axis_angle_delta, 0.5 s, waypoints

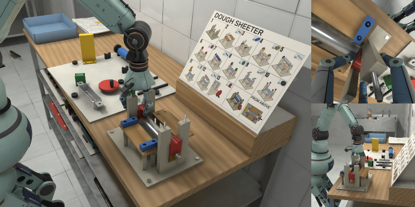R 397 -298 116, 1 -1 -100, -6 100 -1, 47, tips 0 -32 146, 27 16 146, -26 15 146. Base. Camera 13 -978 660, 46 69 -56, 84 -54 2

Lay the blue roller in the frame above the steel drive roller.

position: 0.0 0.0 2.8; gripper: 4.9; thumb: 0.0 -0.1 0.0; index: 0.1 0.0 0.1; middle: -0.2 0.1 0.1
